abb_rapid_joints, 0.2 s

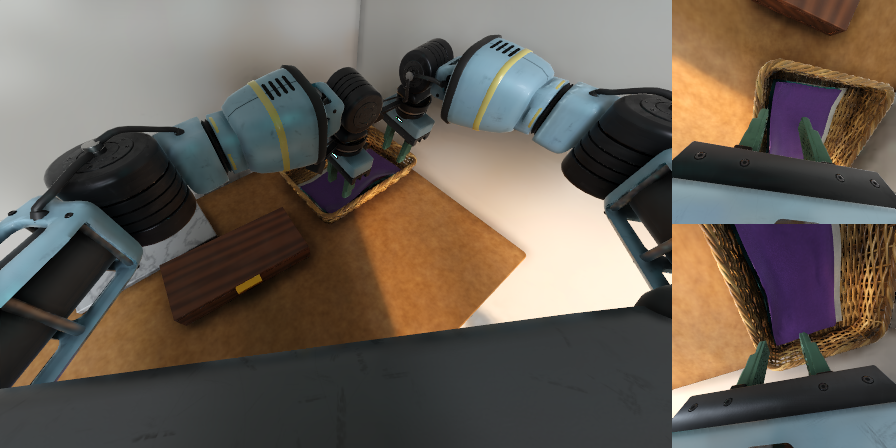R joints 113 27 -89 63 -96 80 -84, 668 -215 97, 13 4 -99, 86 49 13, 44. L joints 111 -6 -87 60 75 -91 6, 571 -62 96, 11 7 -99, 85 50 13, 43. Torso joints 396. Base. Head -7 56. Camera 189 -9 507, 55 -7 -83, -12 -99 0
T_ROB_R: MoveAbsJ [112.6,27.2,-88.7,62.7,-95.9,79.5,-83.9], vmax, fine, tool0;
T_ROB_R: g_MoveTo 43.6;
T_ROB_L: MoveAbsJ [110.5,-5.6,-86.9,59.7,74.6,-90.6,5.6], vmax, fine, tool0;
T_ROB_L: g_MoveTo 43.1;
Set_torso [395.8];
Set_base [0.0,0.0,0.0];
Set_head [-6.8,56.1];

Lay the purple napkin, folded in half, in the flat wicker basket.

T_ROB_R: MoveAbsJ [115.1,25.0,-88.3,58.9,-93.7,84.9,-86.3], vmax, fine, tool0;
T_ROB_R: g_MoveTo 54.9;
T_ROB_L: MoveAbsJ [112.2,-5.8,-83.9,57.7,77.6,-93.5,3.2], vmax, fine, tool0;
T_ROB_L: g_MoveTo 54.5;
Set_base [-0.2,-0.2,0.0];
